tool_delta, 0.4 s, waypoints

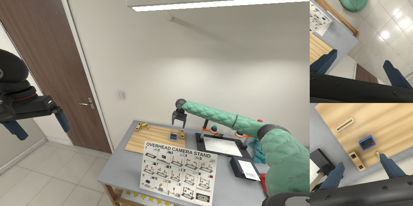R 203 614 678, 0 100 -1, -87 0 49, 84. L -369 260 253, 0 100 0, -96 0 -29, 110. Base. Camera 798, 0 50 86, 100 0 0

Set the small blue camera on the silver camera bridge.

R508525611500500463500 L500500500500500500500 B500500500
